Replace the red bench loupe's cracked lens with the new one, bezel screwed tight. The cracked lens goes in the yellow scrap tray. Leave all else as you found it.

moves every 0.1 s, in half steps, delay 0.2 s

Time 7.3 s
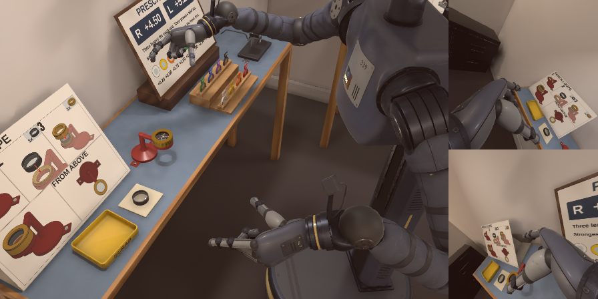C544 R463664504477540411403498524096t515488623i524605624m506606625r490540567l479539559e563681575 L506664364431532565566491575072t515512623i516395624m506456575r490460567l479461559e622695354

R508496505 L507496503 B510500506
hold
hold
hold
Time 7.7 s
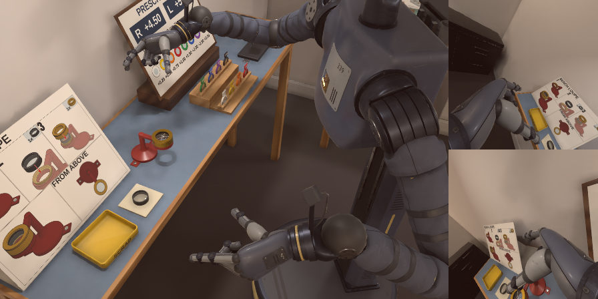C544 R450664497481540410402498520096t515488623i524605624m506606625r490540567l479539559e547680572 L499665358428532562562491578072t515512623i516395624m506456575r490460567l479461559e615695354

hold
hold
R502500499
hold
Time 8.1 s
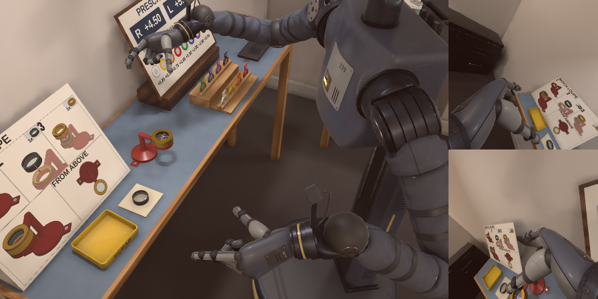C544 R451664497480540410402498520096t515488623i524605624m506606625r490540567l479539559e548680572 L500664359428532562563491578072t515512623i516395624m506456575r490460567l479461559e615695354

hold
hold
R493506493508502497500t500503501i500494501m500497500 L482506509499500498500t500497501i500503501
R488512484517504494500t500511501i500492501m500488500 L462510522495502496500t500489501i500511501
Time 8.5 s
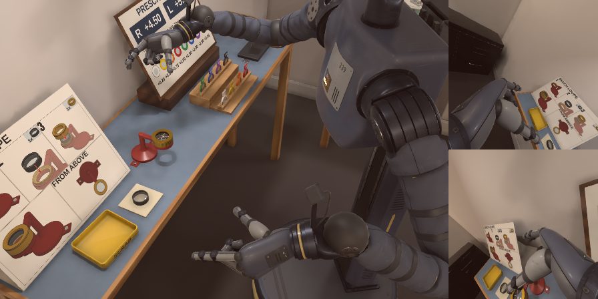C544 R451664497480540410402498520096t515488623i524605624m506606625r490540567l479539559e548680572 L500664359428532562562491578072t515512623i516395624m506456575r490460567l479461559e616695354

R479518475524506489500t500511501i500493501 L437518536492502495500t500489501i500511501
R473522470527508487500t500506500i500495500m500495500 L419524545491502494500t500488500i500513500
R472524468530510488500i500499500m500499500 L411524550490504492500t500489500i500506500
R475524469533510488500t500508501i500495500m500496500r500501498l500500499 L410526553490504492500t500494500i500506500
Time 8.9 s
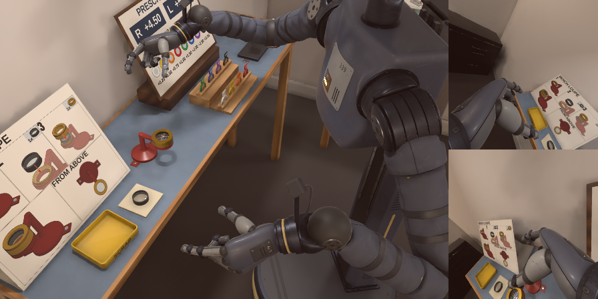C544 R448668493480553418403501524083t515498624i524597626m506596625r490540567l479539559e538679569 L490668365430536561563492577056t515502624i516406625m506456575r490460567l479461559e602697350

R482524469532510487500t500501500i500499500m500498500r500500499l500501500 L412526556488502493500t500497500
R487524468532510487500 L417526560487502491500t500491500i500511500m500500498r500500498l500500499
R494524468532508487500l500500501 L423528569487504491500t500498500i500502500m500500499r500500499l500499500
R501524468532508487500 L428530573487504491500t500491500i500509500m500500499r500500499
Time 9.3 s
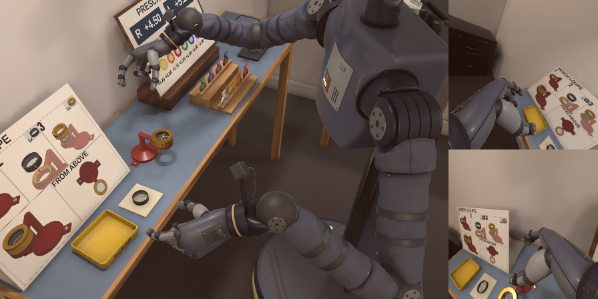C544 R443673487481571432405503531076t515502625i524593626m506593625r490540566l479539559e528678562 L473673375433544560565495576045t515494624i516412625m506456575r490460567l479461559e585699351

R509524470533508488500 L437532579487504491500t500502500i500497500m500500501r500500501l500500501
R517524470533508488500 L443532584487504491500
R525524472532510487500 L449532587487502491500
R531526471532510487500e460474464 L455530586487502491500
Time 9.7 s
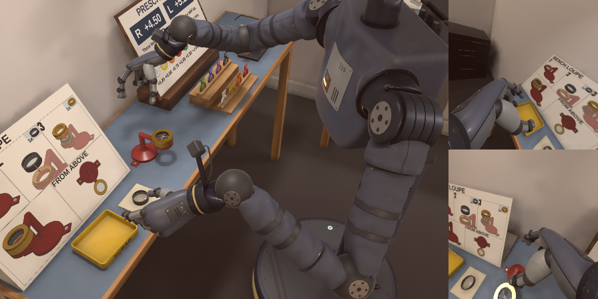C544 R443679481484587453407504538080t515499624i524594626m506594625r490540566l478539560e517675552 L457680391438554557567498574034t515487624i516420625m506456573r490460566l479461559e565701360

R537526472532508487500e459460474 L466522569490504492500t500501500
R539524472532508487500e460460467 L475516547494502494500
R539524472529508486500e463466462 L488508522
R536524475526508488500e468470461
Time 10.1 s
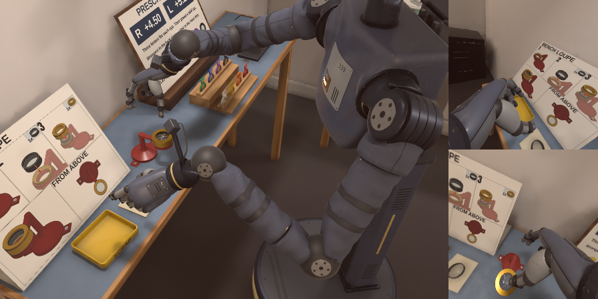C544 R450686476491597476411503545080t515499624i524594626m506594625r490540566l478539560e508670544 L447687408444563553569500573040t515491624i516415625m506456574r490460566l478461560e552702372

R529518482521506491500e478478469
R517510489513502494500e486484478
R508506495507500496500e491486489
R506504498503500498500e492486495
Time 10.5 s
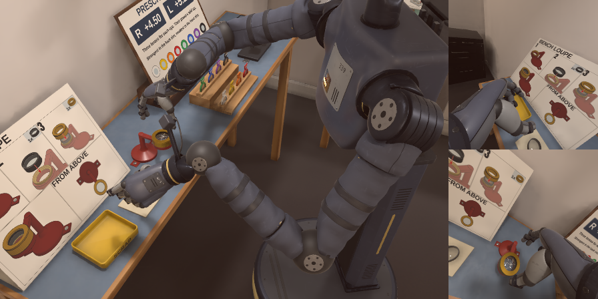C544 R459691471498600497414500551080t515499624i524594626m506594625r490540566l478539560e500663535 L445688411444564553569500573041t515492624i516415625m506456574r490460566l478461560e551702374

R503500498502502499500e493486497
R502500499e496488500
hold
hold
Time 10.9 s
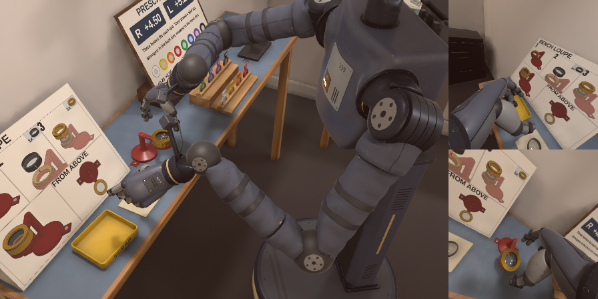C544 R460692471500600500414500552080t515499624i524594626m506594625r490540566l478539560e499660535 L445688411444564553569500573041t515492624i516415625m506456574r490460566l478461560e551702374

hold
R499518498t500502500m500499500e499494503
R497536495500498500500t500512501i500495501m500495500r500501499l500500499e498488504
R496542498t500504500i500497500m500497500r500501500l501500500e498488504
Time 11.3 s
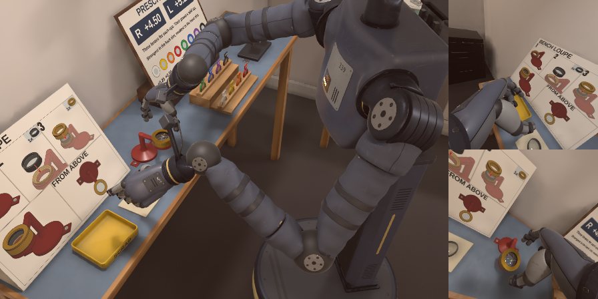C544 R460692471500600500414500552080t515499624i524594626m506594625r490540566l478539560e499660535 L445688411444564553569500573041t515492624i516415625m506456574r490460566l478461560e551702374

R497542499t500509500i500496500m500496500l501500499e498490504
R500536500500500500500t501520499i499490500m500490499r500500497l501501498e498494501
R500526500t500497500i500500499m501500500r500499500l500500501e498494501
R500514500m500503500l500500501e497492499
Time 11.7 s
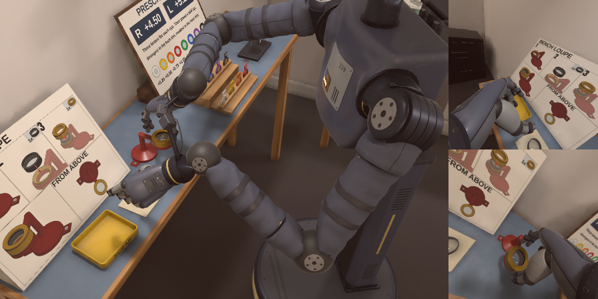C544 R459702470500600500414500551067t515508625i524590626m506590625r490541566l479539559e499657536 L445688411444564553569500573041t515492624i516415625m506456574r490460566l478461560e551702374

R498508501500504500500t499487499r500500502e496490498
R500506500500516500500t500494499i500502500e491486487
R502502499500532500500t500498500e484480472
R502500499500558500500t500501500e476464451
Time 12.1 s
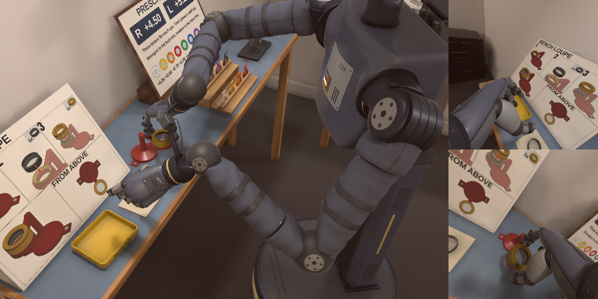C544 R459705470500600500416500554072t515503624i523590625m506590625r490540566l479539560e498656536 L445688411444564553569500573041t515492624i516415625m506456574r490460566l478461560e551702374

R501500497500582500500e472450435
R499498498500592500500e475444428 L500500500
R500498500502594499500e482446431
R498498501502592499500e488448437
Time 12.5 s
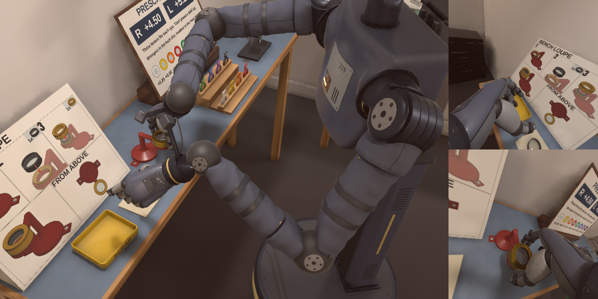C544 R459705470500600500460500592072t515503624i523591625m506590625r490540566l479539560e492645522 L445688411444564553568500573041t515492624i516415625m506456574r490460566l478461560e551702374

R498498501500592500500e492450443
R500498500500594500500e497452452
R502498499499594498500e498476461
R502498499497592499500
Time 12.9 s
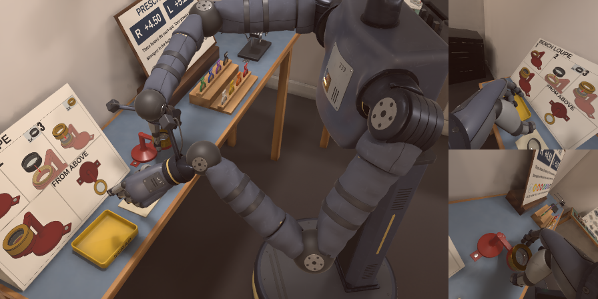C544 R459705470500600500521500598072t515503624i523591625m506590625r490540566l479539560e490637512 L445688411444564553568500573041t515492624i516415625m506456574r490460566l478461560e551702374

R501500502500592500500
R499502503500592500500
R500502500498592501500
R501500502498592501500
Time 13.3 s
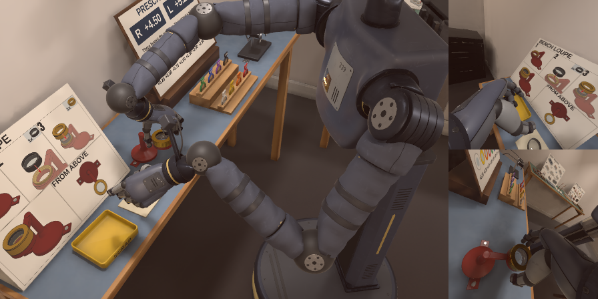C544 R459705470500600500581500559072t515503624i523591625m506590625r490540566l479539560e490636507 L445688411444564553569500573041t515492624i516415625m506456574r490460566l478461560e551702374

R501500502499592498500
R501500502499592498500
R501500502500592500500
R501500502498592501500
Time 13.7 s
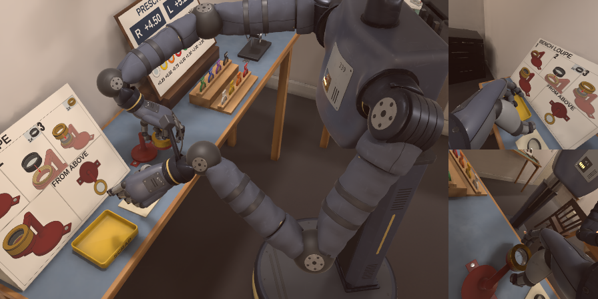C544 R459705470500600500600500492072t515503624i523591625m506590625r490540566l479539560e491640515 L445688411444564553569500573041t515492624i516415625m506456574r490460566l478461560e551702374

R503500501498590501500
R503498501498576501500
R502498499498558501500
R502500499498532501500
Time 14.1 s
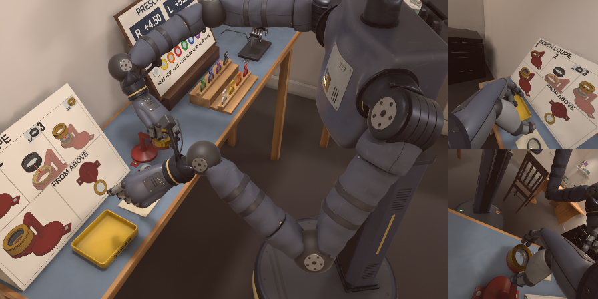C544 R459705470500600501572500430072t515503624i523591625m506590625r490540566l479539560e494641534 L445688411444564553569500573041t515492624i516415625m506456574r490460566l478461560e551702374

hold
hold
R500500500
Rt500505500i500495500m500496500
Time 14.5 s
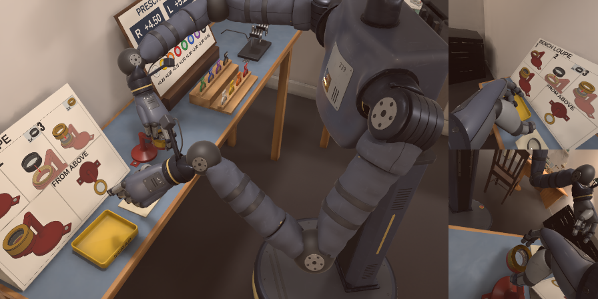C544 R459705470500600500556500417072t515503624i523591625m506590625r490540566l479539560e497641542 L445688411444564553569500573041t515492624i516415625m506456574r490460566l478461560e551702374

Rt500513500i500487500m500488500
R498502501i500487500m500488500
Rt500501500i500498500m500496500
Rt500508499i500498500m500499499r500500499l500500499
R500500500502496499500t501522497i499492499m500493498r500500497l500500497
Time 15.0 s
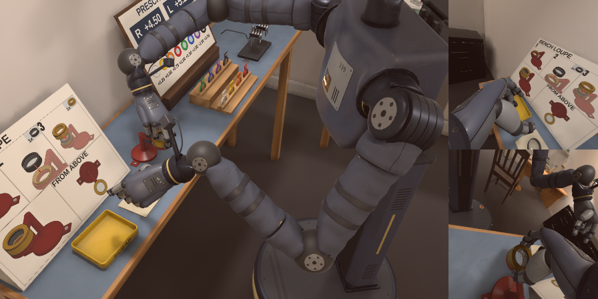C544 R459705470500600500556500417055t515512624i523581625m506581625r490540566l479539560e497641542 L445688411444564553569500573041t515492624i516415625m506456574r490460566l478461560e551702374

R500500500500490500500t502534493i499485498m500486497
R500500500500482500500i499485498m500486497r500500497l501500497
R502500499500474500500t501534491i499480497m500482496r500500497l501501498
R502500499500460500500l501501498
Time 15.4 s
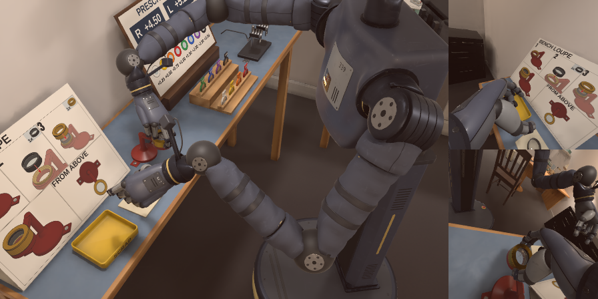C544 R459705471500600500559500419052t516514624i523581625m506581625r490540564l478539557e497641541 L445688411444564553569500573041t515492624i516415625m506456574r490460566l478461560e551702374

R503500501500444500500t498534491r500500497l500501498
R503500501500428500500i499481497l500500498
R503500501502416499500t497535491r500501497l500500498
R500500500502410499500
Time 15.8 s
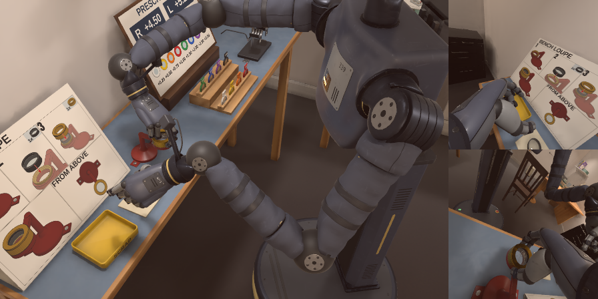C544 R459705470500600499580500440051t519514624i523580625m505580625r490540561l479540555e494642533 L445688411444564553568500573041t515492624i516415625m506456574r490460566l478461560e551702374

R500500500500410500500t500533491i498483497m500484496r500501498l500501498
R502500499501410502500t501531492i498484497m500485496r500501498
R502500499501410502500t502529494i498485498
R502500499500410500500i499486498m500486497r499501499l500501499
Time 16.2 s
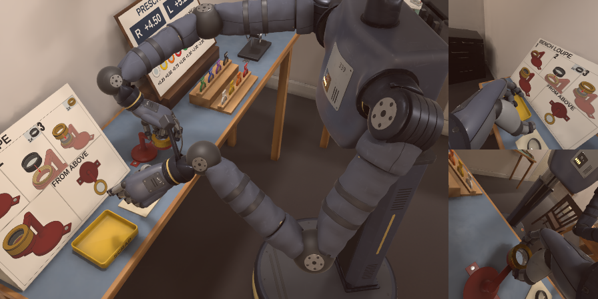C544 R459705471500600499600500502051t514514624i524579625m506580625r490541558l479541552e491641516 L445688411444564553568500573041t515492624i516415625m506456574r490460566l478461560e551702374

R501500497500410500500t502529494m500487497r499501499e498462471
R500500500501412502500 Le496498493
R500500500501412502500r500501499
R500500500502410499500t501530493m500486497r500501500
